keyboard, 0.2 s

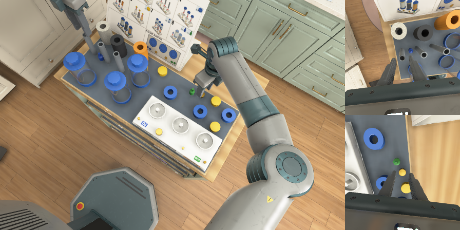R 165 724 338, 0 100 0, 75 0 66, 40. L -304 623 531, 0 100 0, 83 0 -55, 40. Base. Camera 785, 5 95 30, 100 -5 0

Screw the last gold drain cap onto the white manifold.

R> f5
